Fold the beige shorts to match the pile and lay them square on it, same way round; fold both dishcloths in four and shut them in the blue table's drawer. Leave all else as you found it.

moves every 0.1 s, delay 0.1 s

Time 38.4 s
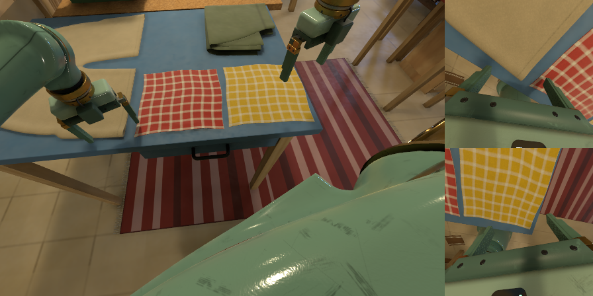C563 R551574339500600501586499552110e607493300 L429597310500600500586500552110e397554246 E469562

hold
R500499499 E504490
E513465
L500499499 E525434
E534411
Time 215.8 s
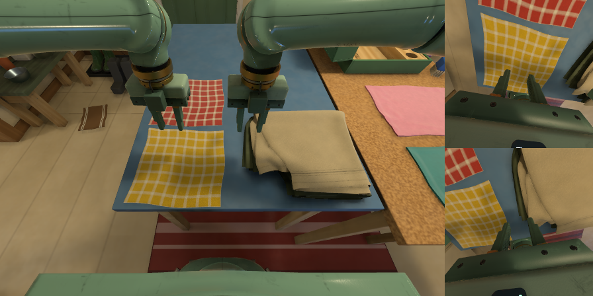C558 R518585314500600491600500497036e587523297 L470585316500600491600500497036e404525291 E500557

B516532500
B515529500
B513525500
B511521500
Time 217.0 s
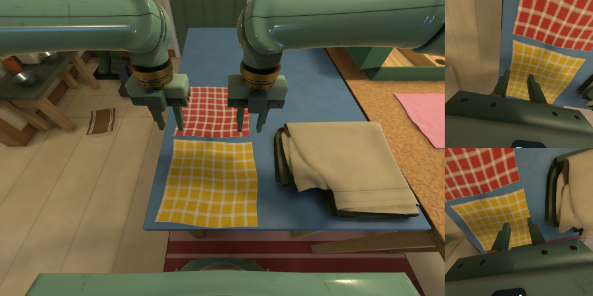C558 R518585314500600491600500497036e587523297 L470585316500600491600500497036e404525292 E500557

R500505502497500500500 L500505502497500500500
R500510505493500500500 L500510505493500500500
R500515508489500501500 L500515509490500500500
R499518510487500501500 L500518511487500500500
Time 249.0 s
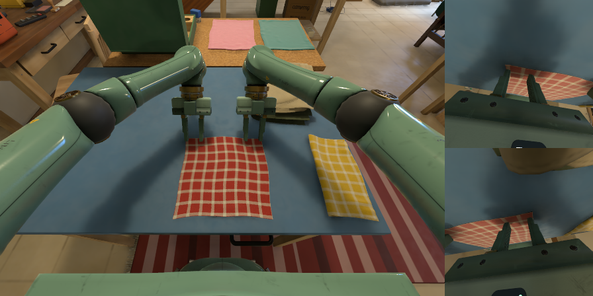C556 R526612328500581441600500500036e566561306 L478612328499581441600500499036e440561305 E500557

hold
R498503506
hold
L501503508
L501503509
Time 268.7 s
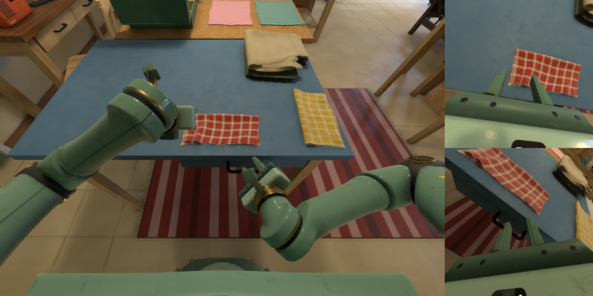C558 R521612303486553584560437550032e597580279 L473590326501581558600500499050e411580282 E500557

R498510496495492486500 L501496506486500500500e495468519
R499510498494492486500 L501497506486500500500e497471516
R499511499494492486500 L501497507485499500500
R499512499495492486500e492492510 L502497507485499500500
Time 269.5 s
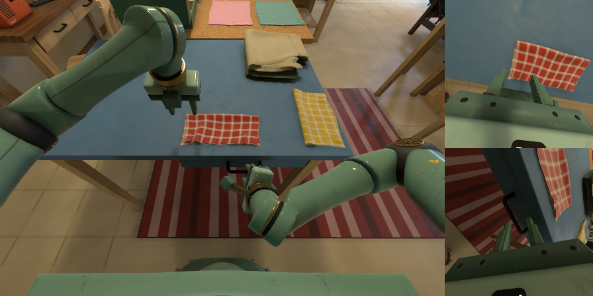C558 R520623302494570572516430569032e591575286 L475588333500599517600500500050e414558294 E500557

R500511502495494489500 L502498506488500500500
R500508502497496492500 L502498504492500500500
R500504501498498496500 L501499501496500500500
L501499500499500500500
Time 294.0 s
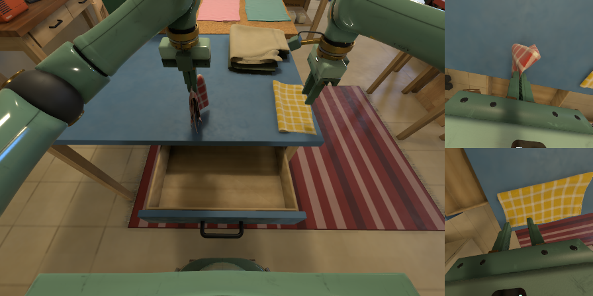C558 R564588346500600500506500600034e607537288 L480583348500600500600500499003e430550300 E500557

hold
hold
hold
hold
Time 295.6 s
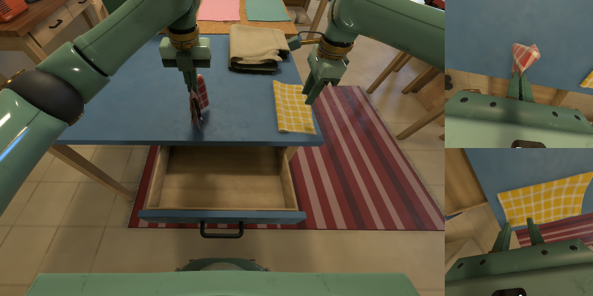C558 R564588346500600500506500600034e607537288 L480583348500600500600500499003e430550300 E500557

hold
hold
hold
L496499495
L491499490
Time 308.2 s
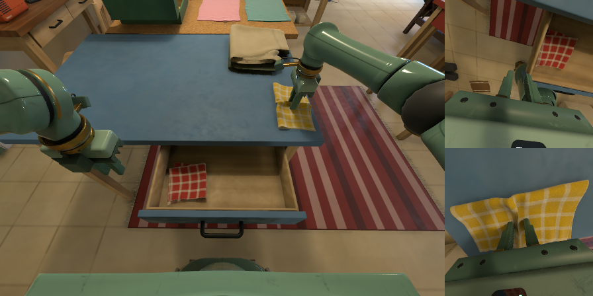C558 R565613364500600500503500600019e590551296 L437596291500600500600500501024e372545259 E500557

R500502500500500500497
hold
R500501499500500500497
hold
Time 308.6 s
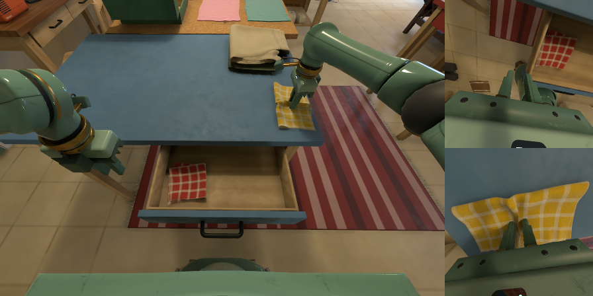C558 R565613364500600500503500600016e590551296 L437596291500600500600500501024e372545259 E500557

R500502500500500500497
hold
R500501499500500500497
hold
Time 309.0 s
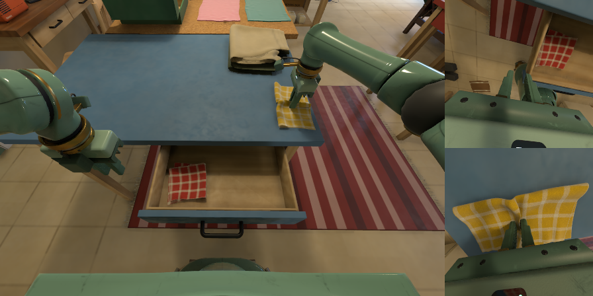C558 R565613364500600500503500600006e590551296 L437596291500600500600500501024e372545259 E500557

R501502500500500500497
hold
hold
hold
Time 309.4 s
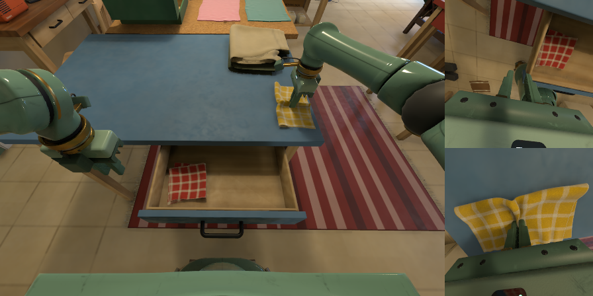C558 R565613364500600500503500600003e590551296 L437596291500600500600500501024e371544259 E500557

hold
R500501500500500500508
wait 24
R500502499500500500492
hold
hold
hold
hold
R501496499
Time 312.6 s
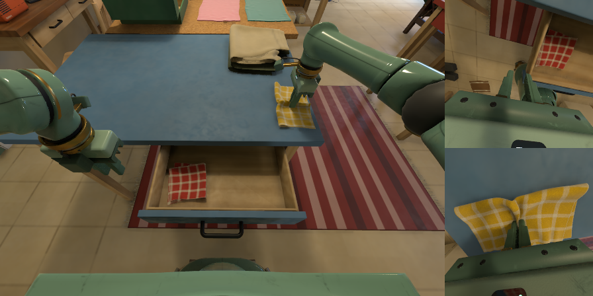C558 R565613364500600501503499600003e590551296 L437596291500600500600500501024e371545259 E500557

R501491499
R500483500
R499478500
R500476499
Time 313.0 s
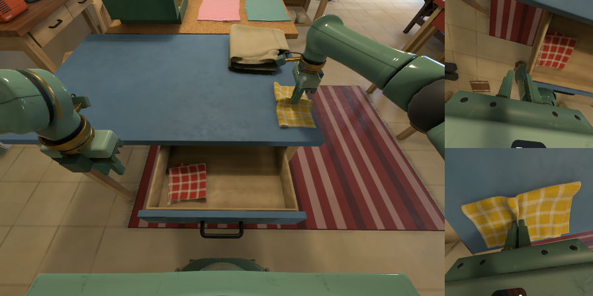C558 R565606364500600501503499600003e591548296 L437596290500600500600500501024e371544259 E500557

R500476499
R500476499
R500476499499501500500
R500476499
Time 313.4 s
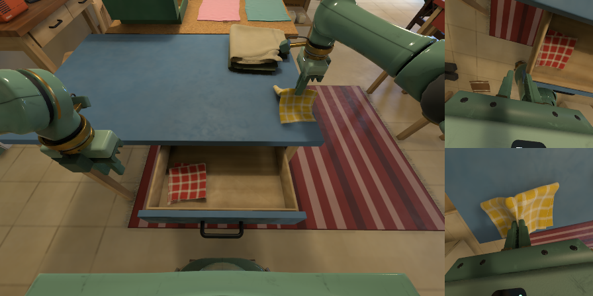C558 R565596364500600500504500600003e592543296 L437596290500600500600500501024e371544259 E500557

R500477497500501500500
R501477496500502500500
R501477496
R500481497
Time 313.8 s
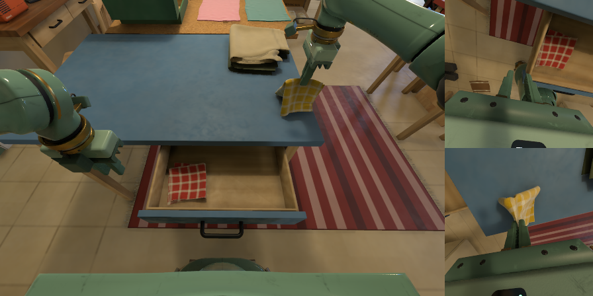C558 R565586362500600500506500600003e593538296 L437596290500600500600500501024e371544259 E500557

R500487498500501500500
R500493498
hold
hold
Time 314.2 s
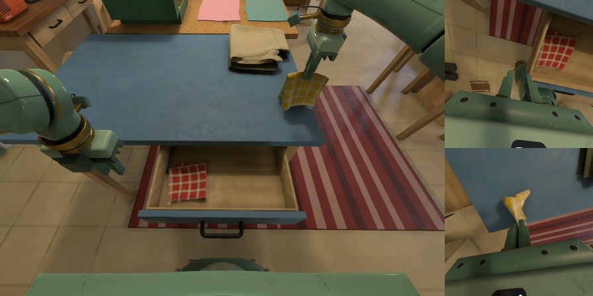C558 R565582362500600500507500600003e594536296 L437596290500600500600500501024e371544259 E500557

hold
hold
hold
hold
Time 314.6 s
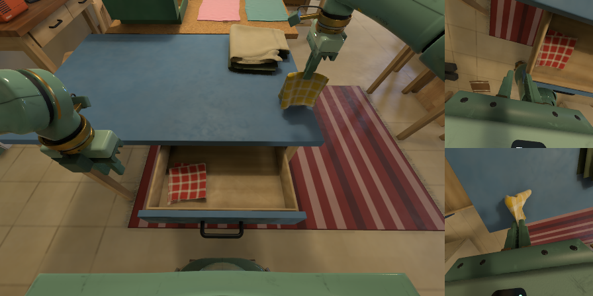C558 R565582362500600500507500600003e594536296 L437596290500600500600500501024e371544259 E500557

hold
hold
hold
hold
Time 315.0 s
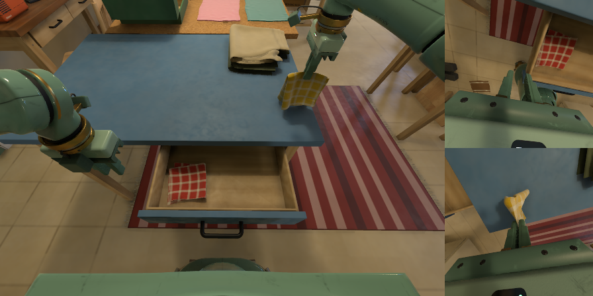C558 R565582362500600500507500600003e594536296 L437596290500600500600500501024e371544259 E500557

hold
hold
hold
hold
R500499495500504500500
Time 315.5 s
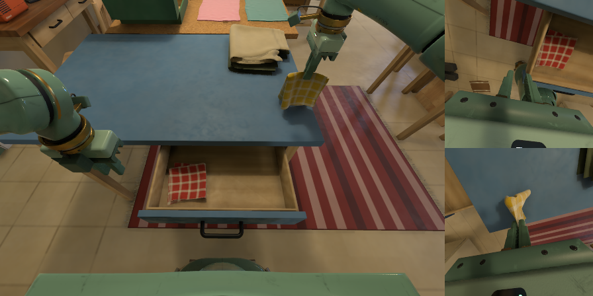C558 R565582362500600500507500600003e594536296 L437596290500600500600500501024e371544259 E500557

R500499489500508500500
R501499482499512500500e517494491
R502499477499516500500
R501499475499517501500
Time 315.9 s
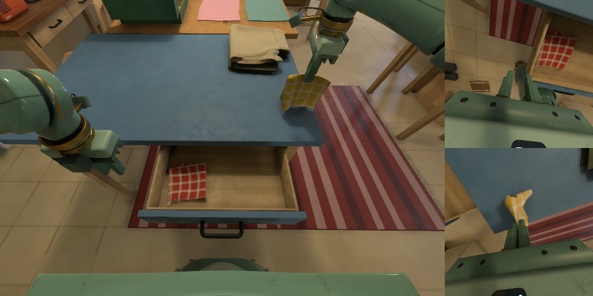C558 R565582358500600501518499598003e598534293 L437596290500600500600500501024e371544259 E500557

R501498476499518501500
R501499476499518500500
R501500475499518500500
R502500475499518500500
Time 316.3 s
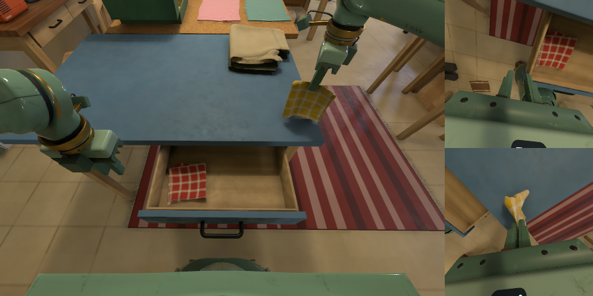C558 R566582346500600501546499589003e609531286 L437595290500600500600500501024e371544259 E500557

R502499476499517500500
R501499477499517500500
R501499476499518500500
R501500475499518500500
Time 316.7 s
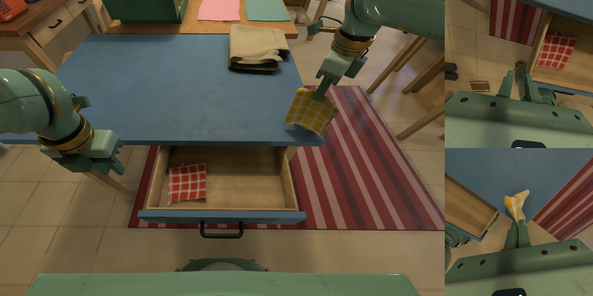C558 R566582335500600500568500573003e615529281 L437596290500600500600500501024e371544259 E500557

R501500474500518500500
R501500473500517500500
R502500471499516501500
R502501471499515501500
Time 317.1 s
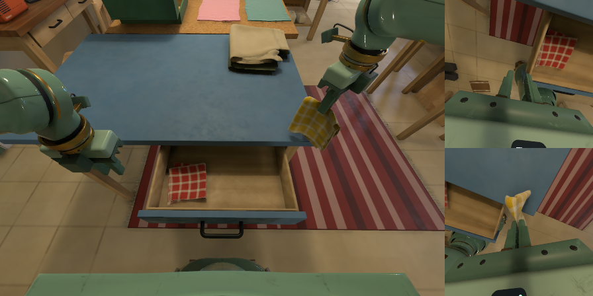C558 R567582324500600501585499553003e621527274 L437596290500600500600500501024e371544259 E500557

R501502471499516500500
R501502472499517500500
R501502473499517500500
R502503477499517500500
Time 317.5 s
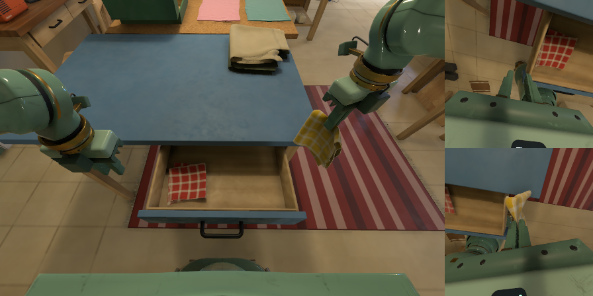C558 R567583312500600500595500530003e626527268 L437596290500600500600500501024e371544259 E500557

R501504481500517499500
R500507486500515497500
R500511491500512496500
R500518495500507494500
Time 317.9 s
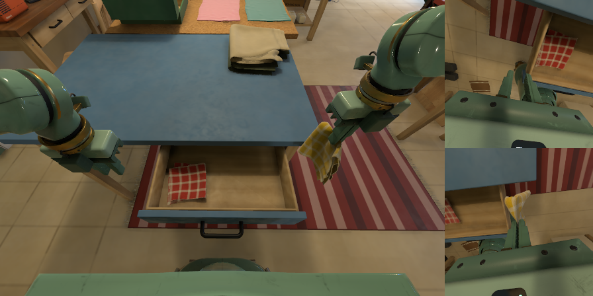C558 R568586304503600500600497507003e627526266 L437595290500600500600500501024e371544259 E500557

R500524497500503492500
R500527497500501492500
R499527498501501492500
R498526499501501491500
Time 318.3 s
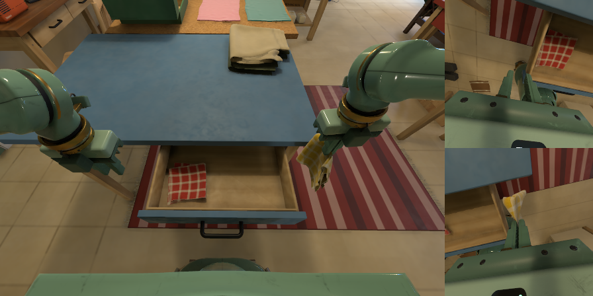C558 R568597303514599500599486502003e623529273 L437595290500600500600500501024e371544259 E500557

R495524499501501489500
R489520499500501488500
R483516500500500488500
R479513500500500489500
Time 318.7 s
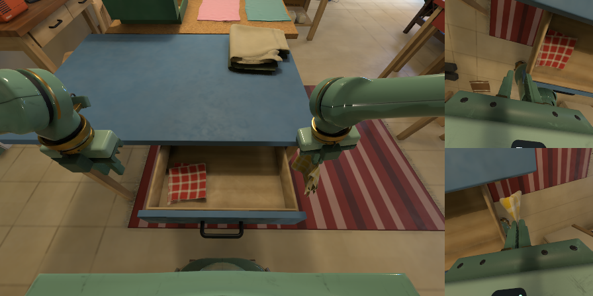C558 R564607303530595500595470500003e610531285 L437595290500600500600500501024e371544259 E500557

R478511499500500490500
R478511499501500490500
R479513499501500490500
R480515500500499491500
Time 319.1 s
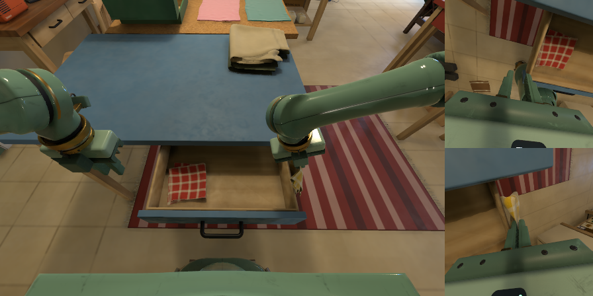C558 R554613303546589500589454500003e591532297 L437595290500600500600500501024e371544259 E500557

R481516500500500492500
R481517499500500492500
R481517499500500491500
R481517500500500491500
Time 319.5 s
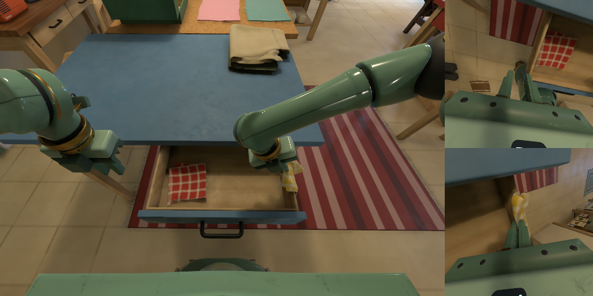C558 R545620303557582500582443500003e572537302 L437595290500600500600500501024e371544259 E500557

R481516500500500492500
R480516499501499494500
R479516499501499495500e469519497
R478515500500500495500
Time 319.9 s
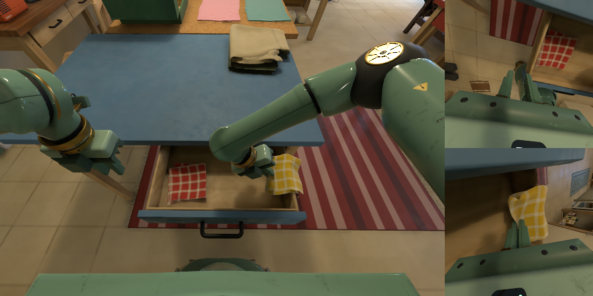C558 R537628302567575500575433500003e556544302 L437596290500600500600500501024e372544259 E500557

R478514500500500495500
R477513500501499497500e473519493
R476511499501499499500e481522492
R480508499500500499500e485518492
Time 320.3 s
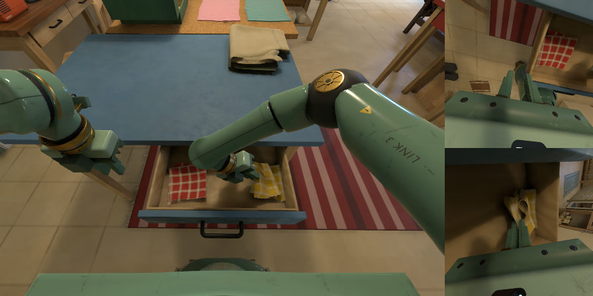C558 R527634303571570500570429500003e544553299 L437596290500600500600500501024e372544259 E500557

R486504500e489513494
R493502500e496508497
hold
hold
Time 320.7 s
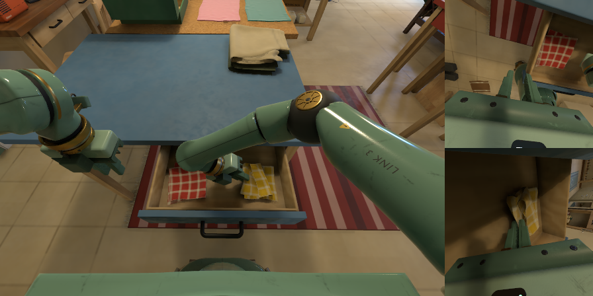C558 R521636303572570500570428500003e541557297 L437596290500600500600500501024e372544259 E500557

hold
R502496499500500502500
R505492499500500506500
R508488500500500509500
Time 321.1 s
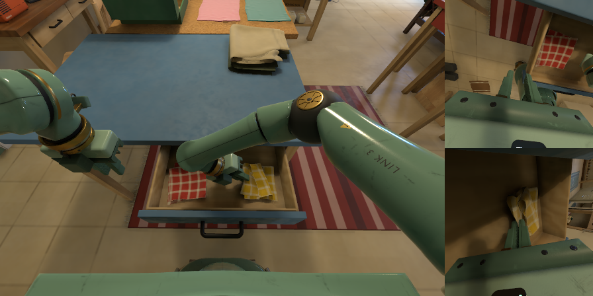C558 R522635302570572500572430501003e545555298 L437596290500600500600500501024e372544259 E500557

R510484500500500511500
R511483500500500513500
R512484499500501513500
R513486499499501514500
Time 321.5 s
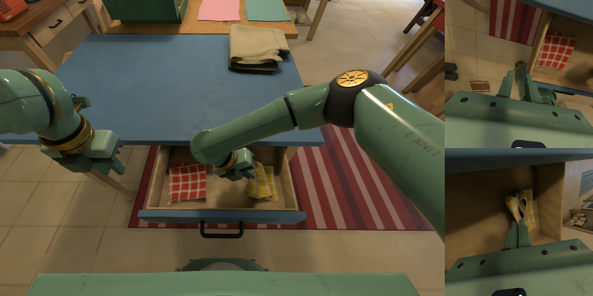C558 R526629303555583501583445500003e562548302 L437596291500600500600500501024e371544259 E500557

R512487499499500516500
R512487500500500517500e552501491
R513487500500500517500e552504487
R512489499500500516500
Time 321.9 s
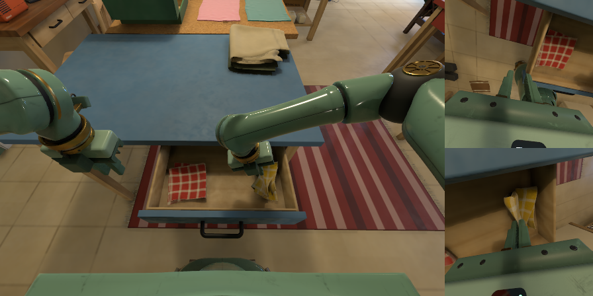C558 R532623303533594500594467500003e585548298 L437596291500600500600500501024e371545259 E500557

R510491499500500516500
R508492500499500517500
R508492500499500516500
R506494500500500513500
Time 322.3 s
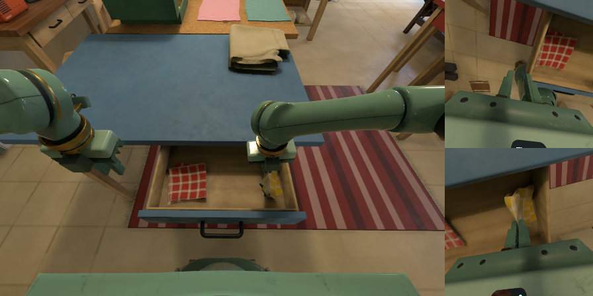C558 R536619303508600500600492501003e603550289 L437596291500600500600500501024e371544259 E500557

R503497499500501510500
hold
hold
hold
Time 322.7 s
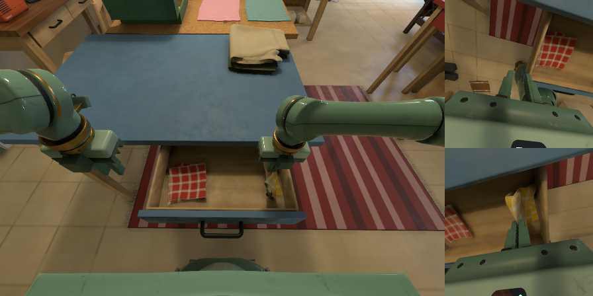C558 R537618303497600500600503500003e608551285 L437596291500600500600500501024e371545259 E500557

hold
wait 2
R498500500500500498500
R495501500500500494500
R493502500500499490500
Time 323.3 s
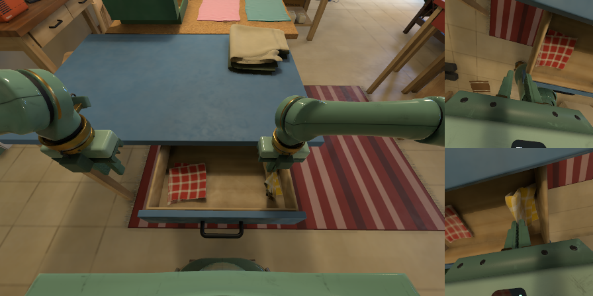C558 R537618303499600500600501500003e605551288 L437596291500600500600500501024e371544259 E500557

R491503499501499487500
R491504500501500486500
R491505500500500486500
R490505499500500486500
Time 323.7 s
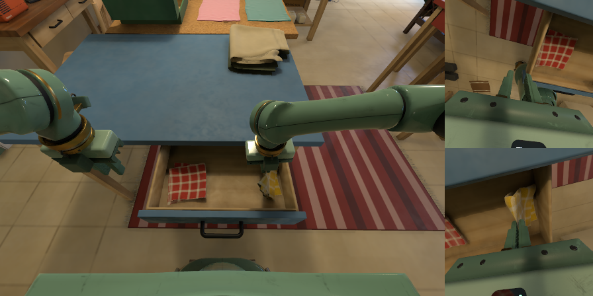C558 R533620303519598500598481500003e590548296 L437596291500600500600500501024e372544259 E500557

R489506499501500486500
R489508500500500487500
R489509500500500488500
R490510500500500489500e465506504
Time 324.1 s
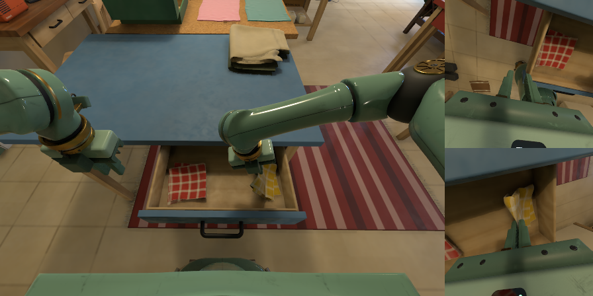C558 R528623303539592500592461500003e572546301 L437596291500600500600500501024e372544259 E500557

R490510500501500489500
R489510499501500490500
R489510499500500491500
R489510499500500492500
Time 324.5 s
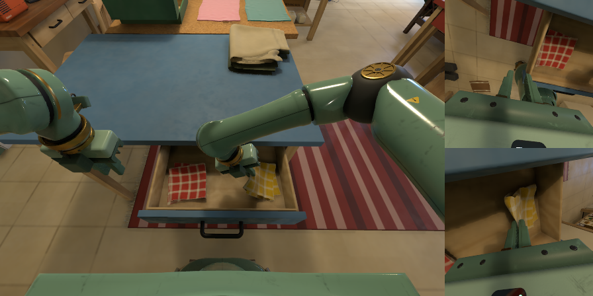C558 R523628303553585500585447500003e557549301 L437596290500600500600500501024e372544259 E500557

R489510499500499492500
R488510500500499492500
R487510500500500493500
R487509500501500495500
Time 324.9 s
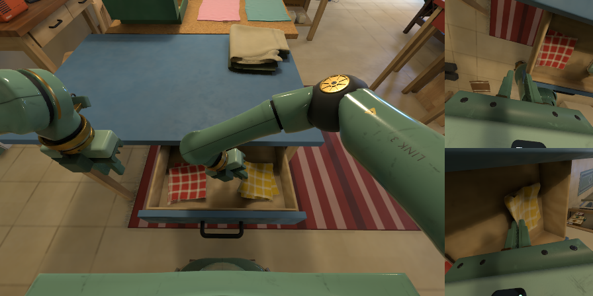C558 R519632303562578500578438500003e547552299 L437596290500600500600500501024e372544259 E500557

R487508499501500497500
R489506499500500497500e485512492
R492504500e490512493
R496502500e496506497
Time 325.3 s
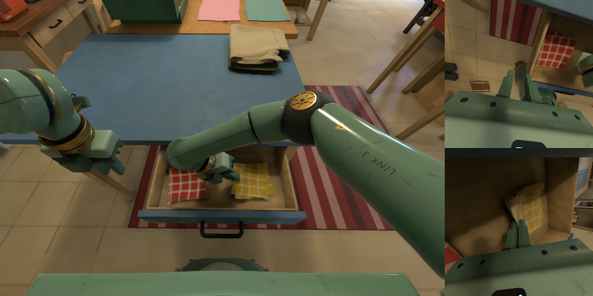C558 R513636302568573500573432500003e537558295 L437596290500600500600500501024e372544259 E500557

Re499502499
hold
R500499500
R500499499500500499521
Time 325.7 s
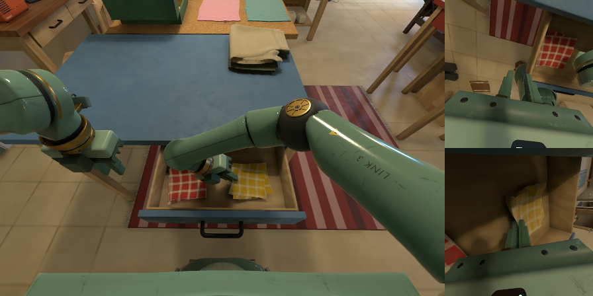C558 R512637303568574500574432500003e536559295 L437596291500600500600500501024e372545259 E500557

hold
hold
hold
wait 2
R496499500
